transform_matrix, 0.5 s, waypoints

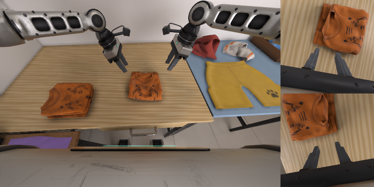R 482 -146 909, -4 25 -97, 100 2 -4, 43. L 480 79 898, -5 -38 -92, -100 0 6, 43. Base. Head 0 58. Camera 109 0 1232, 53 0 -85, 0 -100 0
right matrix: -0.006 0.999 -0.044 0.482 0.967 0.017 0.254 -0.146 0.254 -0.041 -0.966 0.909; gripper: 0.043
left matrix: 0.019 -0.998 -0.055 0.480 -0.924 0.003 -0.382 0.079 0.382 0.058 -0.922 0.898; gripper: 0.043
base: 0.000 0.000 0.000
head: 0.000 1.013

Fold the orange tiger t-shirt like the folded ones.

right matrix: -0.012 1.000 0.000 0.408 0.985 0.011 0.173 -0.222 0.173 0.002 -0.985 0.918
left matrix: 0.005 -1.000 0.010 0.415 -0.821 -0.010 -0.571 0.086 0.572 -0.005 -0.821 0.857
head: 0.000 1.014
